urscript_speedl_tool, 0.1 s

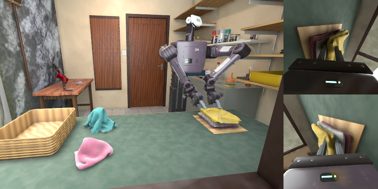R 452 381 981, 32 56 -77, -8 82 57, 28. L 564 382 995, 2 57 -82, 8 -82 -57, 28. Base. Camera 453, 0 27 96, 100 0 0

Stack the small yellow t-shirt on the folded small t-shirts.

speedl(in_tool([0.000, 0.011, -0.019, 0.00, 0.00, 0.00]), a=5) # right
rq_move(190) # right
speedl(in_tool([-0.003, -0.013, -0.025, 0.00, 0.00, 0.00]), a=5) # left
rq_move(190) # left
set_base([0.000, 0.000, 0.00])
